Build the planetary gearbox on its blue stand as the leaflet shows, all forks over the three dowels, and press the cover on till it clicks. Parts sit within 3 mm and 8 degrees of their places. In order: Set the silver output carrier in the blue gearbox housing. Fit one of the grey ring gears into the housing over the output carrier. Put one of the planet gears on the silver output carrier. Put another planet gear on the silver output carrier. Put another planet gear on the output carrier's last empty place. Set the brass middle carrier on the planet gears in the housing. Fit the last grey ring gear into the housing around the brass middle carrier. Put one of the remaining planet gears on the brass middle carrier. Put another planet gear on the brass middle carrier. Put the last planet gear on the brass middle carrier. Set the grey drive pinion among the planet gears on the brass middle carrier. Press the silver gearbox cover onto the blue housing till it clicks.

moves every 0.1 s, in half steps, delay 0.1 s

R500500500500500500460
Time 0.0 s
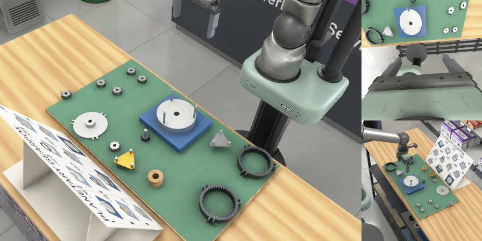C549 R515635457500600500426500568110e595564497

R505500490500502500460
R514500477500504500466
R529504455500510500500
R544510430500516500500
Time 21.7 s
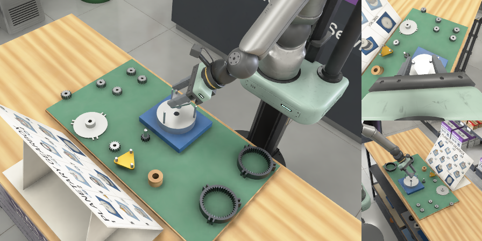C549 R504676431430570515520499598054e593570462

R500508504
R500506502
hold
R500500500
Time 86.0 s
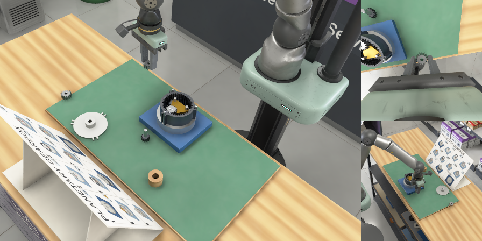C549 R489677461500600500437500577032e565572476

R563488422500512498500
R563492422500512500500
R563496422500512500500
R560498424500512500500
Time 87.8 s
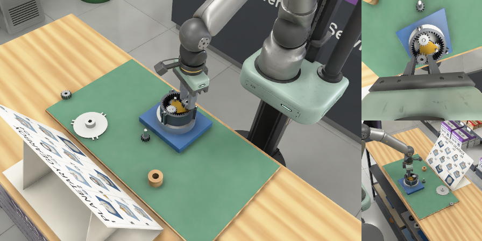C549 R515682429501600500451501587032e576570470

R502510500
hold
R500500500
hold
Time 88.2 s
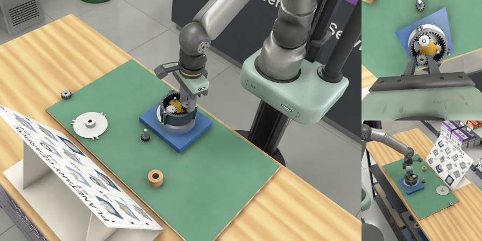C549 R515684429501600500451501587032e575571469

hold
hold
R500500500500500500510
R500500500500500500507
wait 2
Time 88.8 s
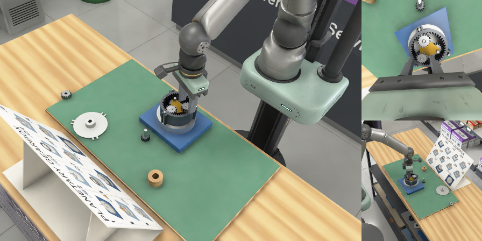C549 R515684429501600500451501587039e575571469

hold
hold
R494492501
R483484506
R456484513500498502500
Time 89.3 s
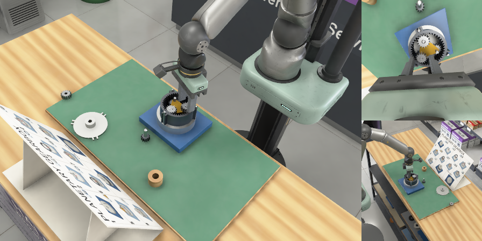C549 R514683429501600500451501587039e575571469

R427488520500496502507
R409492524498494502500e460518480
R403496526498494502500e452522479
R400500528498494504500
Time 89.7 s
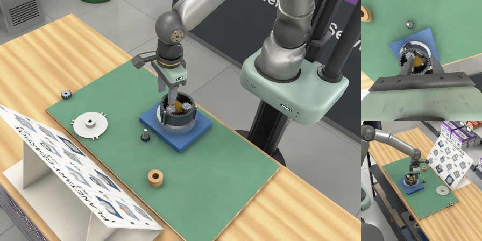C549 R495680434499600499447501585046e566575466

R400502528498494504500
R400502528498492504500
R401504526500492504500
R400504528498494504500
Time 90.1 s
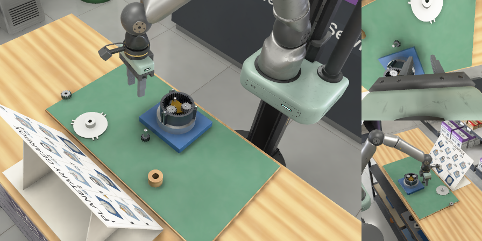C549 R475680440497600497443501582046e556580464

R402506528498494504500
R400510528498494504500
R401512526498494504500
R402516528498494504500
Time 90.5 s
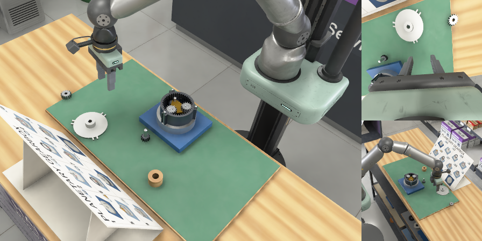C549 R453682445496600495439501579046e540590464

R404520528498494504500
R405528526498494504500
R411534525498494504500
R427542520
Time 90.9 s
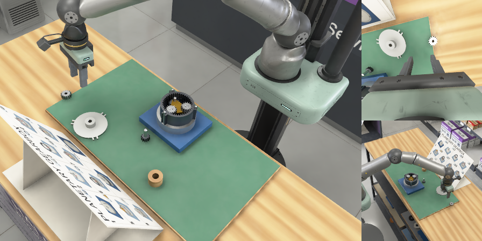C549 R432687451494600494436501576046e524606468

R446546514500498504500
R467542507
R486532502500498502500
R496516500
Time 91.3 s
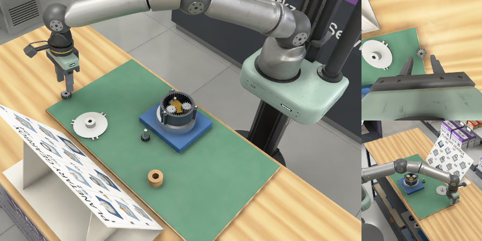C549 R421697454493599493434500575046e514621471

R500504500
hold
R500500500
hold
R500500500
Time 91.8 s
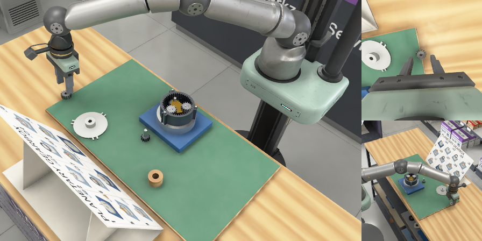C549 R421698454492599493434500575046e514622471

R500502500
R498514496500502500500
R499526494
R498530496
R498526498
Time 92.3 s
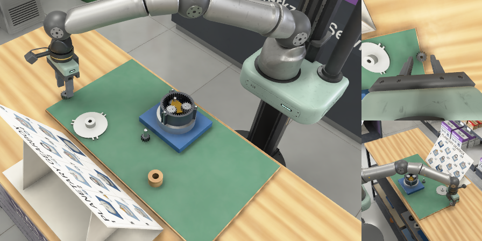C549 R421703453492599493434500575046e513624470

R498516498
hold
hold
R500500500500500500460
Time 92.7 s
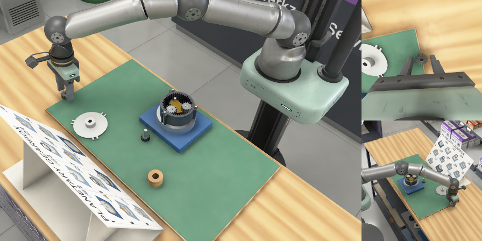C549 R421705453492599493434500575046e512626470

R500500502500500500460
R500500502500500500468
hold
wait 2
R500486500
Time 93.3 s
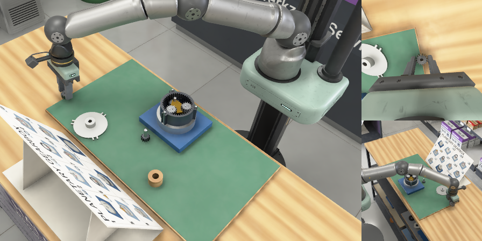C549 R421705453492599493434500575032e512626470

R504466498
R517440496500498500500
R533422493500496500500
R553422490500492500500
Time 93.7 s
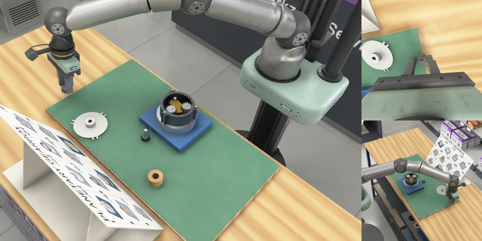C549 R423695453492599493434500575032e514621470

R572434486500490500500
R587448481500488500500e572408488
R592460482500486498500e575418490
R597470480500486498500
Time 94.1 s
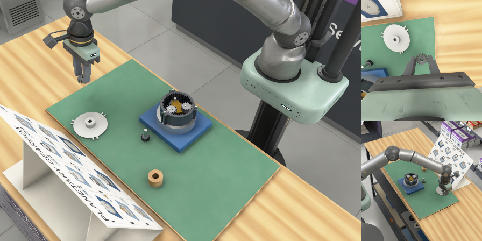C549 R443681449492599492427500568032e532596468

R599476480500486498500
R599482480500486498500
R599486480500486498500
R601490479500486500500
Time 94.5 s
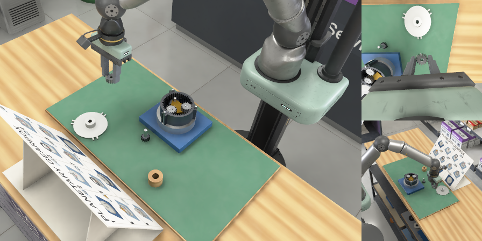C549 R465677445494599491420500560032e549582470

R601492481502486500500
R601494481502486498500
R599496480500486498500
R599500480500486498500
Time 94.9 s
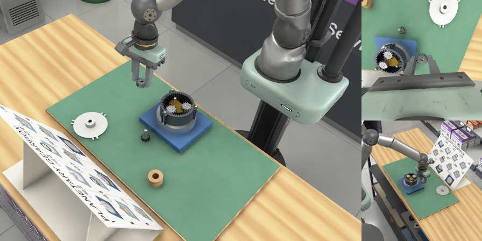C549 R487675440494599491414500551032e564573474

R595504480500486498500
R578508484500488500500
R560512488500490500500
R533516493
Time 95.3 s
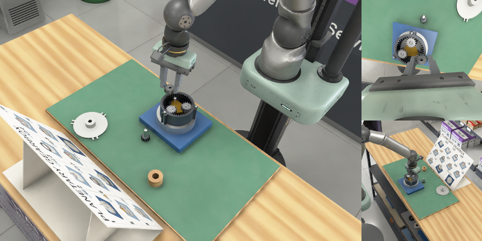C549 R504677437495599491410499543032e573569477

R512518497
R502512498
hold
R500500500
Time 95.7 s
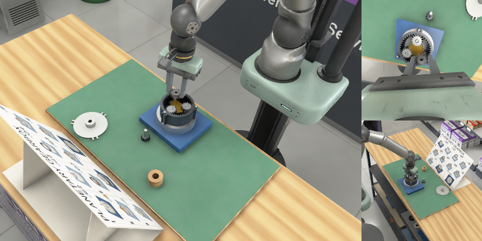C549 R507680436496599491409500542032e574569477

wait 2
R498506500
R496512500500502498500
R498516500
R500516502
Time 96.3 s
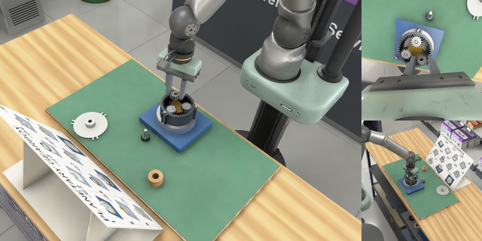C549 R506682436496600491410501543032e573569476

R502510502
hold
R500500500
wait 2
R500500500500500500510
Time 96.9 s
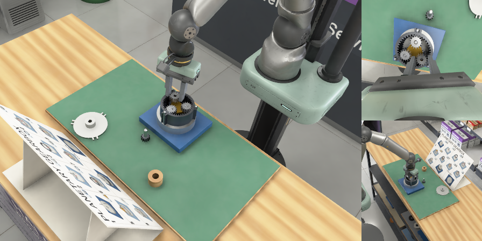C549 R506684437496600491410501543032e572570476

R500500500500500500507
hold
hold
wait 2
R498488498
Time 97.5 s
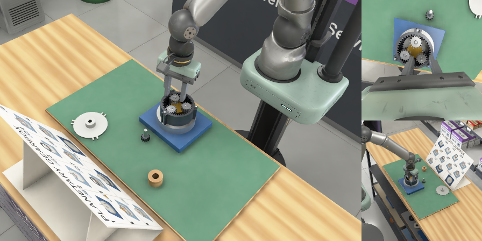C549 R506684437496600491410501543039e571570476

R495474493502500500487
R480468478502502500500
R462472460504504498500
R448486444506506497500
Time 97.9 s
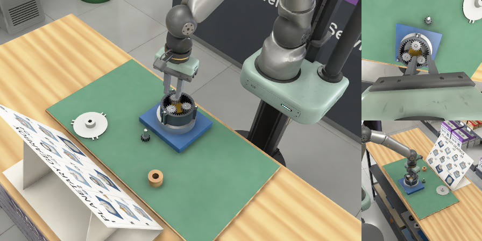C549 R503678433496600492410500544026e572570475

R441502435508508497500
R442520438508508497500
R448536444506506497500
R462546460504504498500
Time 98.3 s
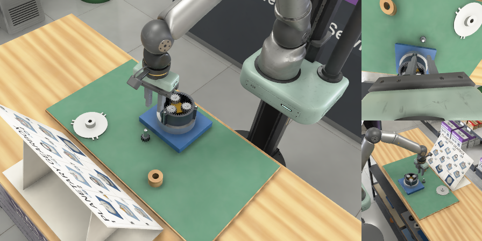C549 R491680419499600499413500549026e561578463

R478550478
R491540491
R496528498
R500514498500500500500
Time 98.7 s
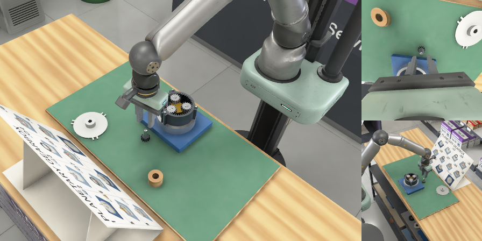C549 R486689415500600500413500550026e553585456

hold
hold
hold
R500512500
R500524500
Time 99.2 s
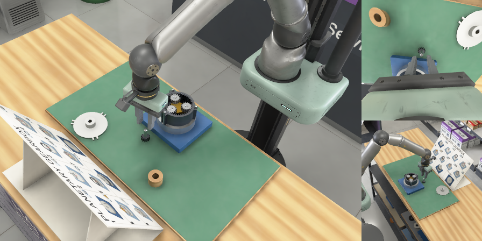C549 R486690415500600500413500550026e553586455

R500534498
R500538498
R500534500
R500524502
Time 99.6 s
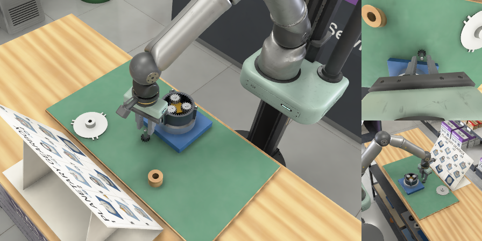C549 R486697414500600500413500550026e551588453

R500512500
R500504500
R500500500
hold
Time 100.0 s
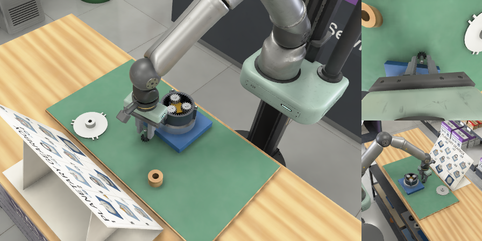C549 R486701415500600500413500550026e549590453

R500500500500500500474
hold
hold
hold
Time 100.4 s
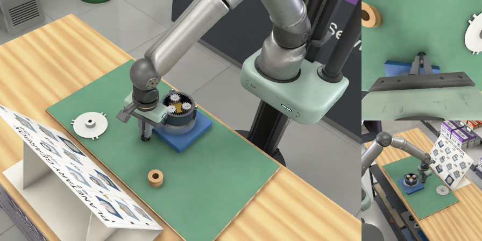C549 R486701415500600500413500550009e549590453

hold
hold
R500486500
R500468500
R502442502
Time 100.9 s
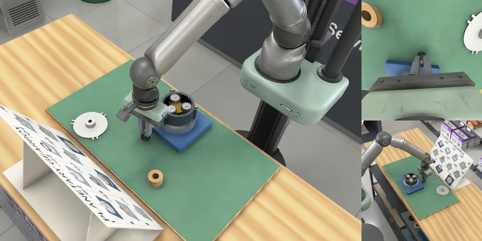C549 R486699415500600500413500550009e550589453

R508420505500502500500
R517408512
R526410519500502500500
R541420531500504498500
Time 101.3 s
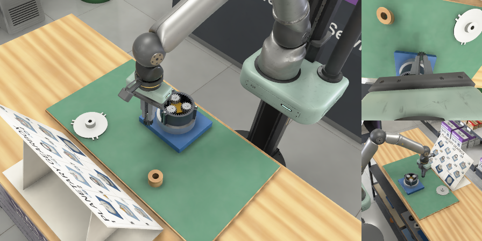C549 R489681416499600500414500551009e556582458

R554436540500506498500
R565460547500508500500
R567484547500508500500
R554512538502506498500
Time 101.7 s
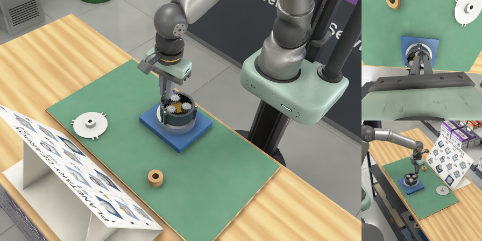C549 R503669427499600499417500555009e572571472

R535532526502504498500
R519534512
R508526505
R500516500
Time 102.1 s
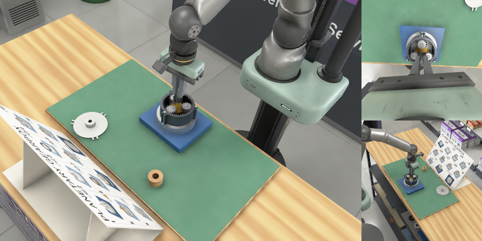C549 R509676431500600500418500557009e573570473

hold
hold
R500506498
R500512498
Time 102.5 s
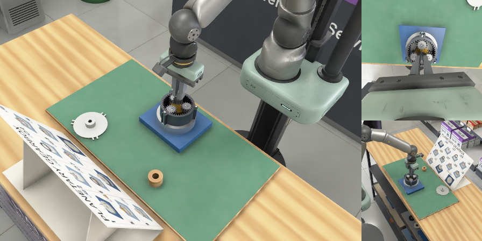C549 R508676431500600500418500557009e573570472

R500512500
R500510500
R500506500
hold
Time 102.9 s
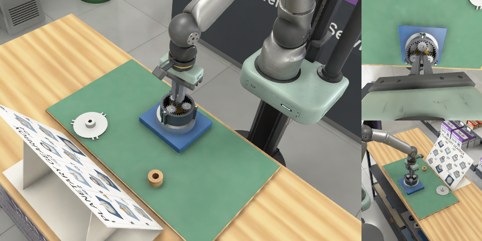C549 R509679430500600500418500557009e572571471

hold
R500504500500502500500
R500508500
R500510500500502500500
R500510502500502500500
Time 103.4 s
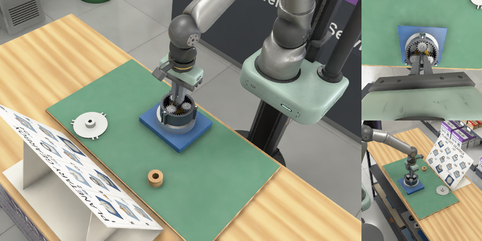C549 R508680430500600500418500558009e571571471

R500506502500502500500
R500502500500502500511
hold
hold
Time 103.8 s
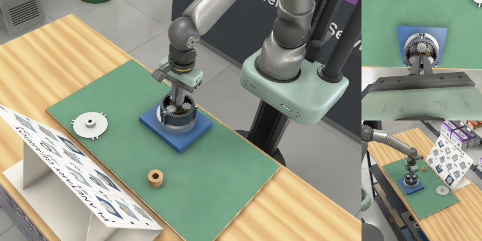C549 R508682431500600500419500559014e571571471

hold
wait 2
R500484500
R498470500
R490466499
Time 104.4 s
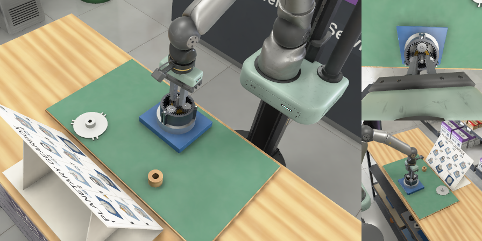C549 R508679430500600500419500559020e572571472

R474468497500500500526
R442478496500502500500
R412488493500504500500e453526465
R396498491500504500500
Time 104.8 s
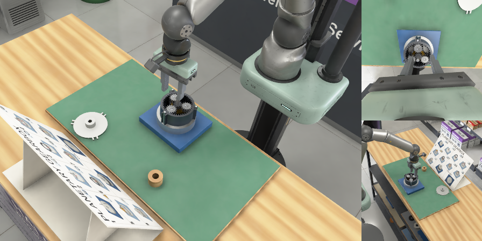C549 R502673430500600500420500559046e570572471

R394504491500504500500
R392508492500504500500
R392514490498504502500
R394520491498504502500
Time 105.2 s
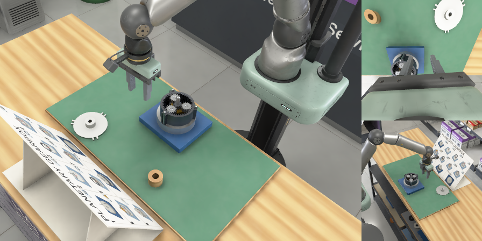C549 R475674427501600500422500562046e550585461

R396528491500504502500
R403544490500504502500
R412556493500504502500
R434564495
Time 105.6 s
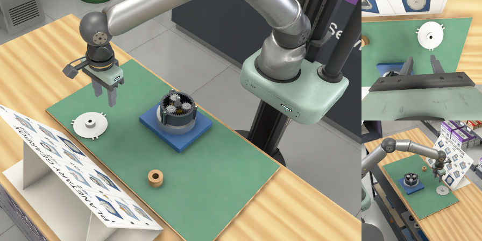C549 R453682425500600500424500565046e533602456

R460566496500502500500
R480554496
R492536499
R498516500
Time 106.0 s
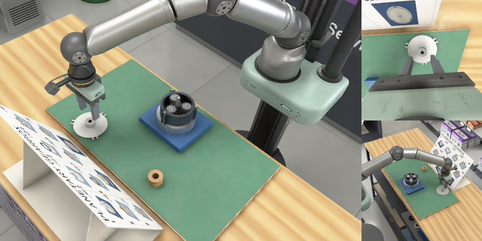C549 R445694425501600500424500565046e527611455

R500506500
hold
hold
hold
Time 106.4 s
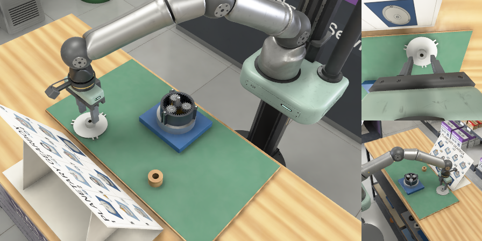C549 R445696425500600500424500565046e526612455

R500508500
R500518500
R500530500
R500536500
R500530500
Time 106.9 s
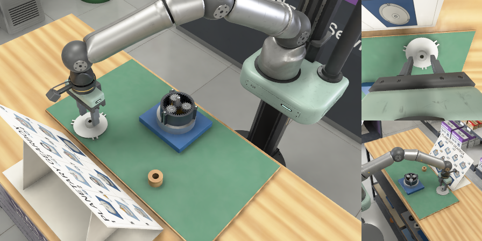C549 R445700425500600500424500565046e525613454

R500520500
R500510500
R500504500
hold
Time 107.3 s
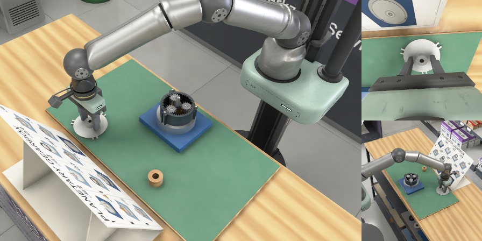C549 R445705425500600500424500565046e525615454

R500500500500500500460
R500500500500500500460
R500500500500500500460
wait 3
R500500500500500500471
